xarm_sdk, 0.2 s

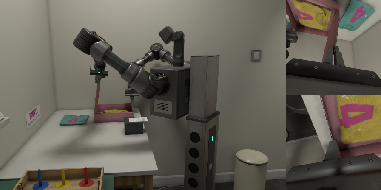R 512 -137 76, 0 0 -100, 74 67 0, 0. L 549 175 297, 55 -33 -77, 64 76 14, 6. Base. Camera -615 1251 534, 58 -79 -21, -80 -59 0
right.set_servo_cartesian([512.3, -137.5, 76.3, 179.9, 0.1, 131.9])
right.set_gripper_position(0)
left.set_servo_cartesian([549.4, 174.6, 297.0, 170.0, 38.8, 133.5])
left.set_gripper_position(49)
base.move(0.0, 0.0, 0.0)

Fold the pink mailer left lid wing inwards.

right.set_servo_cartesian([512.2, -137.8, 74.5, 179.9, 0.1, 131.9])
right.set_gripper_position(3)
left.set_servo_cartesian([539.3, 164.5, 294.8, 166.2, 38.4, 134.1])
left.set_gripper_position(62)
